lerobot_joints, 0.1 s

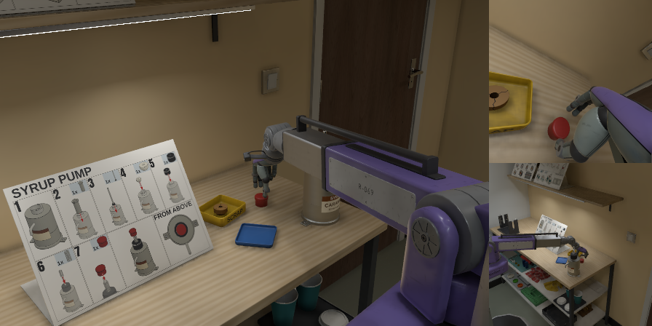R joints 23 82 187 -4 -46 7, 766 -291 55, 0 0 -100, 88 -47 -1, 53, tips 15 14 122, 23 82 123, 7 81 123, -8 31 78, -18 32 70. Torso joints 707. Base. Camera -157 642 697, 67 -63 -39, -69 -73 -1
{"j1.pos": 22.5, "j2.pos": 82.2, "j3.pos": 187.3, "j4.pos": -4.3, "j5.pos": -45.7, "j6.pos": 7.3, "grip.pos": 57, "thumb_x.pos": 15.1, "thumb_y.pos": 13.5, "thumb_z.pos": 121.9, "index_x.pos": 23.5, "index_y.pos": 81.5, "index_z.pos": 123.1, "middle_x.pos": 6.6, "middle_y.pos": 81.2, "middle_z.pos": 122.6, "ring_x.pos": -8.5, "ring_y.pos": 31.2, "ring_z.pos": 78.5, "little_x.pos": -18.3, "little_y.pos": 32.2, "little_z.pos": 70.5, "t1.pos": 706.7, "forward.pos": 0.0, "left.pos": 0.0, "turn_left.pos": 0.0}

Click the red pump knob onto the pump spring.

{"j1.pos": 22.5, "j2.pos": 80.2, "j3.pos": 190.8, "j4.pos": -4.5, "j5.pos": -43.6, "j6.pos": 7.5, "grip.pos": 57, "thumb_x.pos": 15.1, "thumb_y.pos": 13.4, "thumb_z.pos": 121.9, "index_x.pos": 23.2, "index_y.pos": 81.9, "index_z.pos": 123.1, "middle_x.pos": 6.6, "middle_y.pos": 81.3, "middle_z.pos": 122.5, "ring_x.pos": -8.5, "ring_y.pos": 31.2, "ring_z.pos": 77.7, "little_x.pos": -18.0, "little_y.pos": 32.7, "little_z.pos": 70.3, "t1.pos": 706.7, "forward.pos": 0.0, "left.pos": 0.0, "turn_left.pos": 0.0}
